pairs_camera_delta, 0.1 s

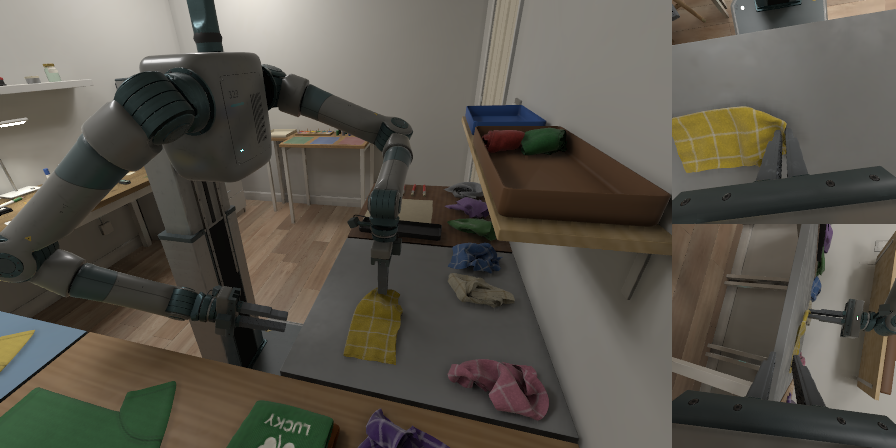R -141 255 836, 98 20 8, 21 -87 -46, 30. L 133 180 905, 5 89 46, 27 -45 85, 8. Camera 1377, -5 -89 -46

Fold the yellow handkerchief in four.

R: position x=+0 y=+0 z=+0 | L: position x=+1 y=+9 z=+9 grip=-3
